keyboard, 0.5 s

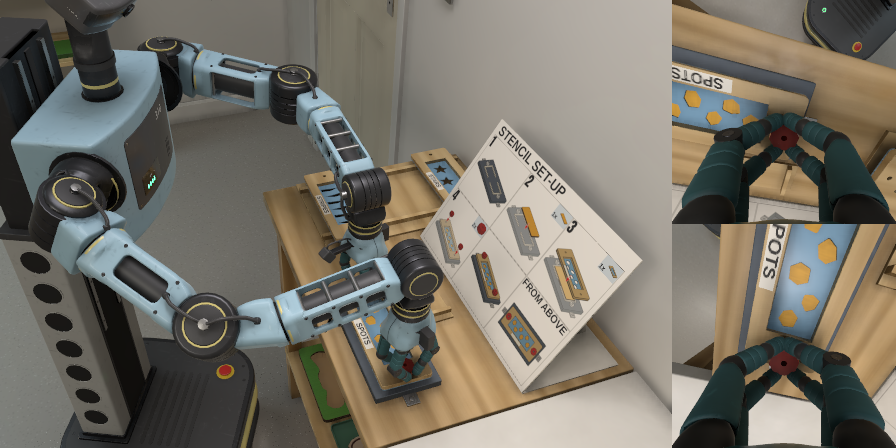R 114 902 704, 0 100 0, 82 0 57, 0, tips 20 -4 130, 19 5 130, -19 10 129, -19 -10 130. L 51 901 893, 0 100 0, -53 0 85, 0, tips 20 6 130, 19 -8 130, -19 -9 130, -19 9 130. Base. Camera 952, 0 65 76, 100 0 0

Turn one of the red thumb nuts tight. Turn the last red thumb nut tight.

R> q13 z19 thumb 0 -20 4 index 0 24 6 middle 0 17 6 ring 0 -19 6 L> q13 z18 thumb 0 17 4 index 0 -20 6 middle 0 -20 6 ring 0 19 6
